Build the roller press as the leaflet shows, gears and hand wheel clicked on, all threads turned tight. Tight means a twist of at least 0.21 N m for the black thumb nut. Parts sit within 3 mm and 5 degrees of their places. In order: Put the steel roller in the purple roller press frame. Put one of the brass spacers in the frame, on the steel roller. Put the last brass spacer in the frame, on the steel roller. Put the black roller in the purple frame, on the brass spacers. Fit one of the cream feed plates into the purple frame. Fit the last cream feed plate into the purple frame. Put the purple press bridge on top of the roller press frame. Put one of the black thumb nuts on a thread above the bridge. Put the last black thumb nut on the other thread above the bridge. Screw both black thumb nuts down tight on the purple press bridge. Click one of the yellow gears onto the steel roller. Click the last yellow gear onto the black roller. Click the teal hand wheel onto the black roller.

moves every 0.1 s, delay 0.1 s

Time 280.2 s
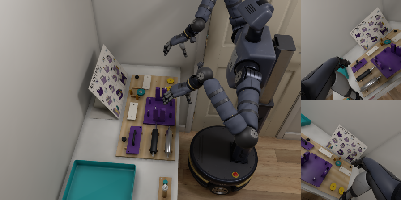C547 R537749566500600500401500516096t515488623i521606624m504606625r487607622l472604602e599659621 L534749476500600500599500484096t515512623i521394624m504394625r487393622l472396602e599737412

hold
B500500502
B500500507
B500500515
B500500523
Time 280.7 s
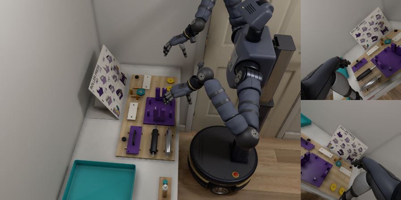C547 R536749565500600500401500514096t515488623i521606624m504606625r487607622l472604602e599659621 L535749475500600500599500486096t515512623i521394624m504394625r487393622l472396602e600737412

B500500530
L501500499 B500500536
R500500499 L501500499 B500500542
B500500549
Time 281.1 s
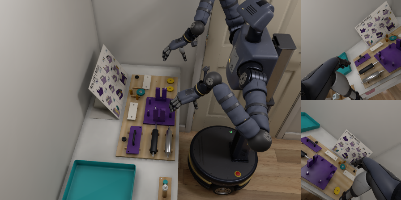C547 R535749554500600500400500505096t515488623i521606624m504606625r487607622l472604602e592659617 L542749464500600500600500495096t515512623i521394624m504394625r487393622l472396602e612737409

B500500555
B500500560
B500500564
B500500569
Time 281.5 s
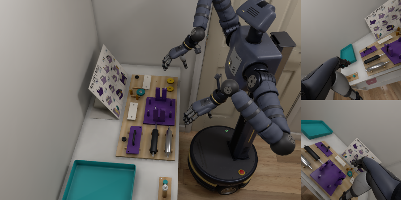C547 R535749535500600500401500487096t515488623i521606624m504606625r487607622l472604602e581659607 L558749447500600500599500513096t515512623i521394624m504394625r487393622l472396602e634738405

L501500500 B500500573
R501500499 B500500576
B500500578
B500500580
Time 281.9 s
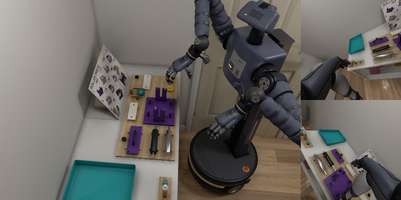C547 R540749510500600500406500465096t515488623i521606624m504606625r487607622l472604602e569659591 L582749430500600500594500535096t515512623i521394624m504394625r487393622l472396602e665738406

L501499500 B500500582
B500500583
B500500583
B500500582
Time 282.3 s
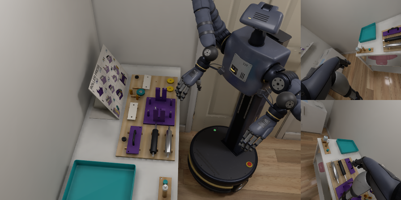C547 R552749485500600500418500443096t515488623i521606624m504606625r487607622l472604602e560659570 L613749418500600500582500557096t515512623i521394624m504394625r487393622l472396602e699739416

B500500581
B500500579
B500500577
B500500573
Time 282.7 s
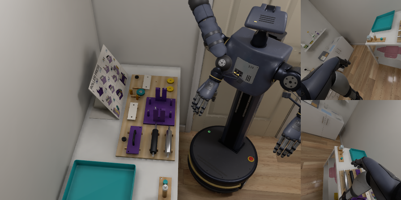C547 R570749464500600500435500424096t515488623i521606624m504606625r487607622l472604602e556659549 L646749414500600500566500576096t515512623i521394624m504394625r487393622l472396602e730739433

B500500569
L499500500 B500500565
R499500501 B500500561
B500500555
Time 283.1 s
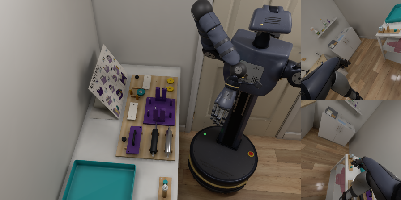C547 R589749450500600500452500412096t515488623i521606624m504606625r487607622l472604602e558659530 L673749417500600500548500588096t515512623i521394624m504394625r487393622l472396602e752738454

B500500549
B500500543
B500500537
L499500500 B500500530
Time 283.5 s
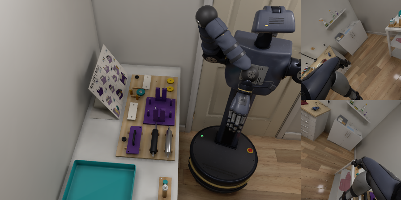C547 R601749444500600500464500407096t515488623i521606624m504606625r487607622l472604602e561659516 L689749422500600500536500593096t515512623i521394624m504394625r487393622l472396602e765738472

R499499500 B500500523
B500500516
R498500501 L498499500 B500500509
B502500503
